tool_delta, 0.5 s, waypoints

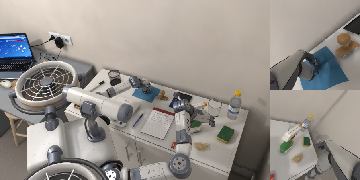R 214 1070 806, 0 100 0, 96 0 29, 96, tips 15 -12 123, 21 106 124, 4 106 125, -13 107 122, -28 104 102. L -49 1289 1281, 1 100 5, -47 4 -88, 7, tips 16 -38 122, 23 -59 124, 6 -60 124, -10 -41 58, -22 -41 53. Camera 1303, -7 70 71, 100 10 0

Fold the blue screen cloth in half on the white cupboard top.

R500500500 L500507502498500500528t499520503i500488501m500491501r500501507l500502506
